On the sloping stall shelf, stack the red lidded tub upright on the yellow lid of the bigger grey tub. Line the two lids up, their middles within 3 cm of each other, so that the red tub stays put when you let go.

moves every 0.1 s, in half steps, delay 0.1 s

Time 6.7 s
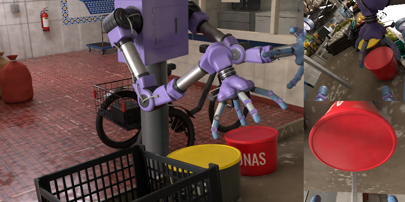C518 R581626565537585463593464510195t500371665i629500666m500629666r371500666 L628578614429507430430498571195t500610679i610500679m500390679r390500679

R511556485506500508500
R509544488502500504500
R506534492
R504518496
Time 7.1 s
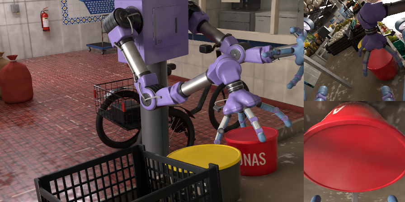C518 R583638562531589467595470509195t500371665i629500666m500629666r371500666 L628578614429507430430498571195t500610679i610500679m500390679r390500679

hold
hold
R498500500t500505505i494500505m500494505r506500505
Rt500511509i488500509m500488509r512500509
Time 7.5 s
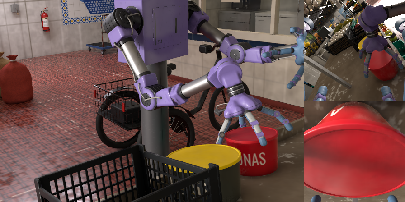C518 R584640562532589467595470509195t500371665i629500666m500629666r371500666 L628578614429507430430498571195t500610679i610500679m500390679r390500679

Rt500511509i488500509m500488509r512500509
Rt500498498i488500508m500488508r512500508
Ri497500502m500487506r513500506
Ri501500499m500487504r513500504
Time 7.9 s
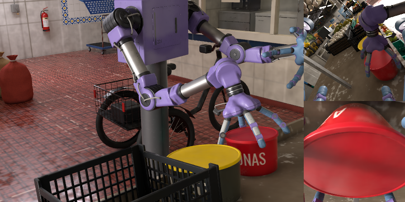C518 R583640562531589467595470509195t500376670i618500674m500616676r384500676 L628578614429507430430498571195t500610679i610500679m500390679r390500679

Rm500488502r512500502
Rm500487501r513500501
Rm500487500r513500500
Rm500488500r512500500
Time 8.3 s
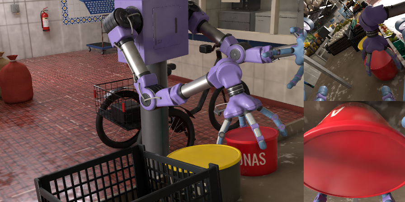C518 R584640562532589467595470509195t500373667i620500673m500602679r398500679 L628578614429507430430498571195t500610679i610500679m500390679r390500679

Rm500488500r512500500
Rm500488500r512500500
Rm500487500r500500501
R500500500t500519511i485500506m500486502r514500502
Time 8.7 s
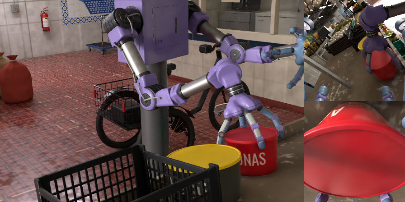C518 R584640561532589467595470509195t500373667i620500673m500588679r411500678 L628578614429507430430498571195t500610679i610500679m500390679r390500679

Rt500529513i469500509m500472500r530500500
Rt500536513i456500510m500460497r545500496
Rm499457496r545500496
Rt500520506i471499507m499455496r543500497
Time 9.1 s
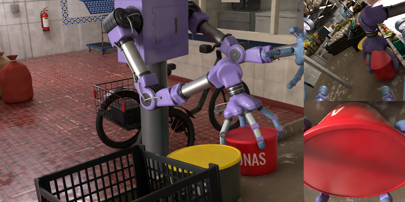C518 R584640561531589467595470509175t500390676i605501677m501585679r414500679 L628578614429507430430498571195t500610679i610500679m500390679r390500679

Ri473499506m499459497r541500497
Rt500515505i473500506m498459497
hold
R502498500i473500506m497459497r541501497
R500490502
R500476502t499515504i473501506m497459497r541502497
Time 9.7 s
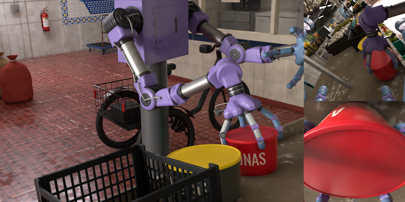C518 R584640562531589467595470509172t500394677i603502677m500586679r414501679 L628578614429507430430498571195t500610679i610500679m500390679r390500679

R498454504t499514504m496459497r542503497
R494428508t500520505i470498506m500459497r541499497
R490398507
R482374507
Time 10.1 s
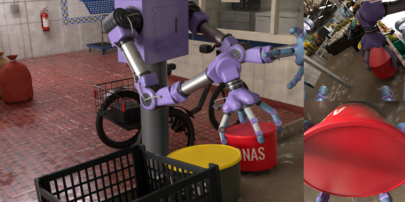C518 R583634563532589467595469509172t500394677i604502677m500586679r414501679 L629578614429507430430498571195t500610679i610500679m500390679r390500679

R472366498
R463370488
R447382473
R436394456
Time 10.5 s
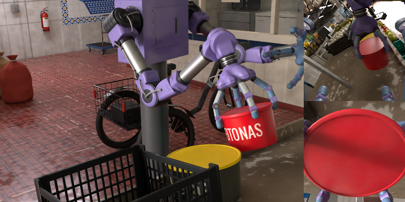C518 R575608560532589467595469509174t500392677i606500676m502586679r417500679 L629578614429507430430498571195t500610679i610500679m500390679r390500679

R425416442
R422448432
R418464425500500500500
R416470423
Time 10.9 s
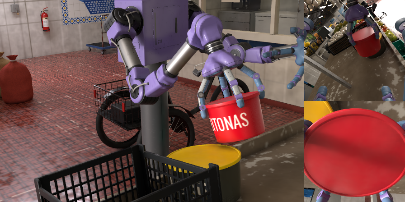C518 R559599546531589467595470509174t500392677i606500676m502586679r417500680 L629578614429507430429498571195t500610679i610500679m500390679r390500679

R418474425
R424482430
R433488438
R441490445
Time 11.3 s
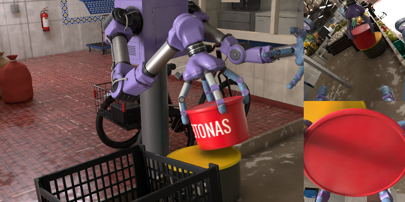C518 R545598532531589468595470509174t500392677i606500676m502586679r417500679 L629578614429507430429498571195t500610679i610500679m500390679r390500679

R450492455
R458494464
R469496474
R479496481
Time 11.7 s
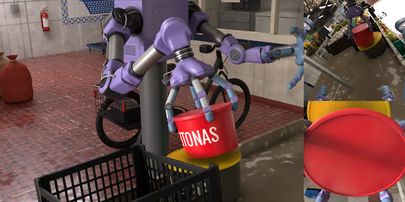C518 R535600522532589468595470509174t500392677i606500676m502586679r417499679 L628578613429507430430498571195t500610679i610500679m500390679r390500679

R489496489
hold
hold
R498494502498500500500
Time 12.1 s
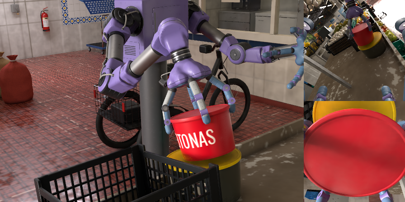C518 R533600520531590468595470508174t500392677i606501676m501586679r416499679 L629578614429507430430498571195t500610679i610500679m500390679r390500679

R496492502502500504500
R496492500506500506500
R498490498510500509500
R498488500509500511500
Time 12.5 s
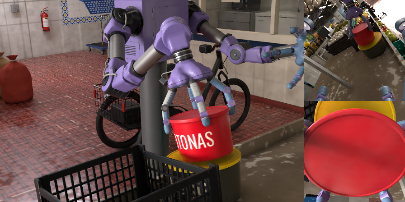C518 R533601520526592473596474507174t500392677i606500676m501586679r416500679 L628578613429507430430498571195t500610679i610500679m500390679r390500679

R500486500508500508500
R500488502504500506500
R500494500502500504500
R500498500
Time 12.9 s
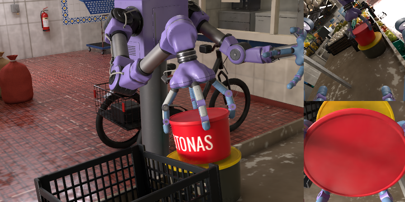C518 R533602520521595478598480506174t500392677i606500676m501586679r417500679 L628578614429507430430498571195t500610679i610500679m500390679r390500679

R500498500
hold
hold
R500510502t500515506i476500507m499468499r529500499
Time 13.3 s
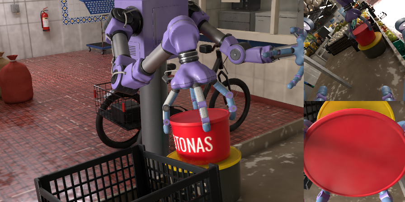C518 R533603519519596479598482505174t500392677i606500676m501586679r416500679 L629578614429507430430498571195t500610679i610500679m500390679r390500679

Rt500505502i492500503m500489501r510500501
Rt500499500i501500500m500501500r499500500
R500508500t500499500i502500500m501503500r498500500
Rt500497500i503500500m500504500r496500500
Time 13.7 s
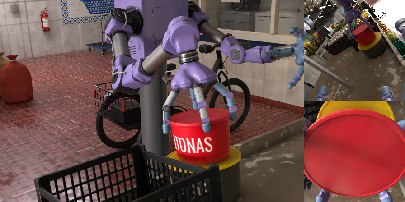C518 R533603519519596479598482505180t500389676i608501676m501588679r414499680 L628578614429507430430498571195t500610679i610500679m500390679r390500679

Rt500491498i512499497m500525498r473501498
Rt500485491i524499488m499541488r456501487
Rt500478484i527499484m499534487r464501487
Rt500491492i512500492m499517490r482500490
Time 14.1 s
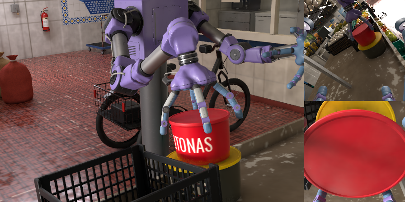C518 R533604519520595478598481505195t500377671i625500670m501618674r383500675 L628578614429507430430498571195t500610679i610500679m500390679r390500679

Rt500500499i498500500m500504496r496500496
Ri492500504m500500499
Rt500504503i494500504
R498498502i497500502
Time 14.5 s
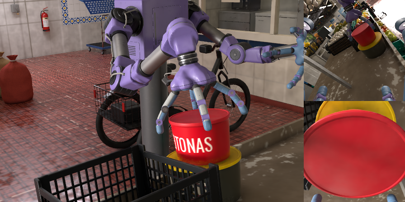C518 R533604519520595478598480505195t500373667i628500667m500626668r373500668 L628578614429507430430498571195t500610679i610500679m500390679r390500679

R496482504
R492462508500500498500
R483442515494500494500
R475434523489500489500
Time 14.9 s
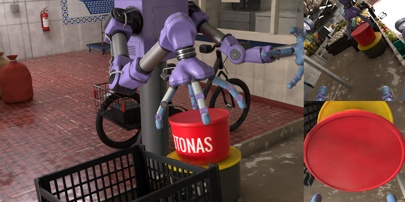C518 R532599521522595477598479505195t500373668i627500668m500626668r373500668 L629578614429507430430498571195t500610679i610500679m500390679r390500679

R466432530485500483500
R462434536481498479500
R462446536483498481500
R466458532487498483500
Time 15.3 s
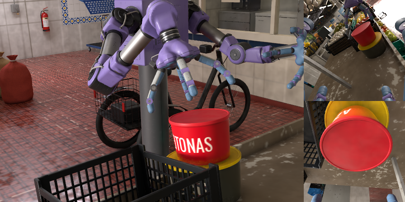C518 R524583528534587463594468509195t500373668i627500668m500626668r373500668 L628577614429507430430498571195t500610679i610500679m500390679r390500679

R470468526491498487500
R473474523493498490500
R483484517
R494494508500498496500
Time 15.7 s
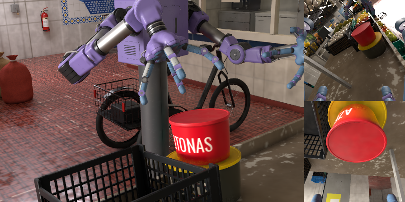C518 R519578533539582458592462512195t500373668i627500668m500626668r373500668 L628578614429507430430498571195t500610679i610500679m500390679r390500679

hold
hold
hold
hold
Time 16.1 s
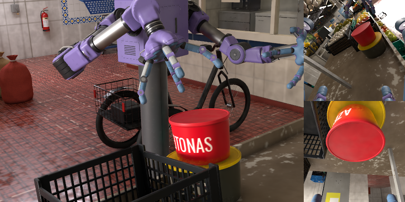C518 R519578533540582459591461512195t500373668i627500668m500626668r373500668 L628578614429507430430498571195t500610679i610500679m500390679r390500679

hold
hold
hold
hold
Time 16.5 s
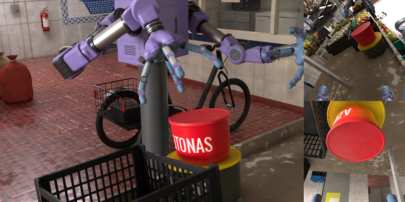C518 R519577533540582459591461512195t500373668i627500668m500626668r373500668 L628578614429507430430498571195t500610679i610500679m500390679r390500679

hold
hold
